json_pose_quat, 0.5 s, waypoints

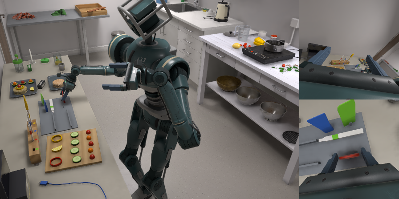R 323 -591 855, 52 -14 -84, -27 -96 0, 71. L 387 197 1331, 67 -74 -7, -69 -65 32, 110. Base. Camera 870 1055 1804, -54 -67 -51, -78 63 0
{"right": {"position": [0.323, -0.591, 0.855], "rotation": [0.038, 0.951, -0.132, 0.277], "gripper": 0.071}, "left": {"position": [0.387, 0.197, 1.331], "rotation": [0.373, 0.708, -0.183, 0.571], "gripper": 0.110}, "base": [0.000, 0.000, 0.000]}

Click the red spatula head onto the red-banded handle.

{"right": {"position": [0.329, -0.592, 0.841], "rotation": [0.036, 0.951, -0.130, 0.279]}}
